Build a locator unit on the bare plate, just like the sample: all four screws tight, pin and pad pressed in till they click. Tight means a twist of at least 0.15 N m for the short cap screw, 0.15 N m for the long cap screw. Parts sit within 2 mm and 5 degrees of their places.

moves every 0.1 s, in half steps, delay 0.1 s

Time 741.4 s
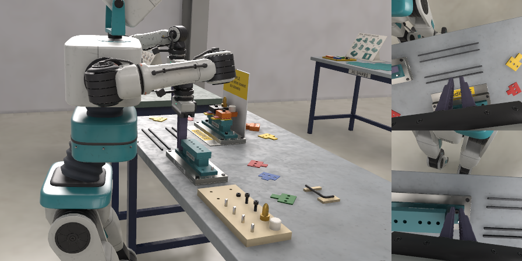C516 R494629628500600500492500600011e518545558 L485603692500600500468500595017e421555726

R500500500500612500500
R500500500500612500500
R500500500500612500500
R500500500500612500500
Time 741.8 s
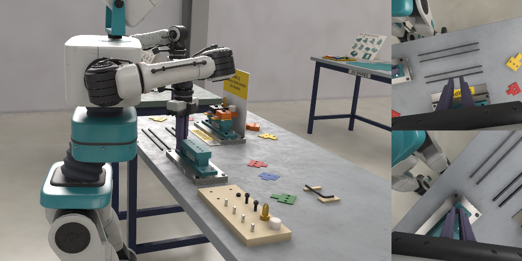C516 R494629628500600500571500571011e518543559 L485603692500600500468500595017e421555726

R500500500500612500500
R500500500500612500500
R500500500500612500500
R500500500501612498500
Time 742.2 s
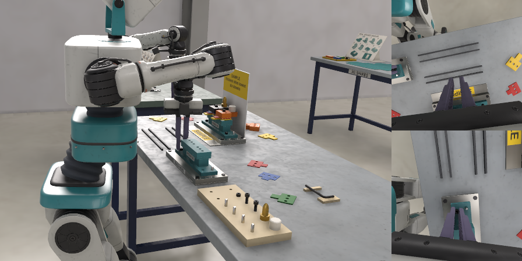C516 R494629628500600499600500492011e517541559 L485603692500600500468500595017e421555726

R500500500501612498500e494476504
R500500500500612500500
R500500500500612500500
R500500500501612498500
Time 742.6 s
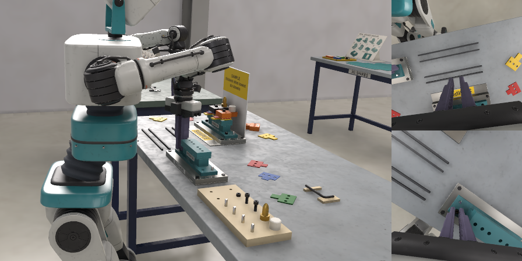C516 R494629628500600500559500419012e516536560 L485603692500600500468500595017e421554726

R500500500500612500500
R500500500500606500500
R502498501500564500500
R500498500500522500500
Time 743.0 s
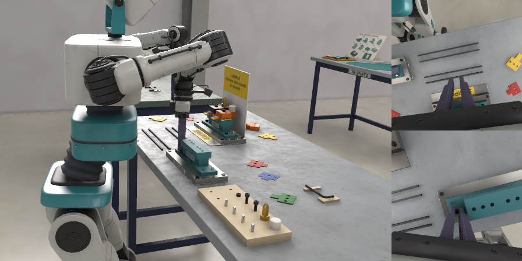C516 R494629628500600500484500401012e514533561 L485603692500600500468500595017e421554726

hold
hold
hold
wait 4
R500496500500550500500
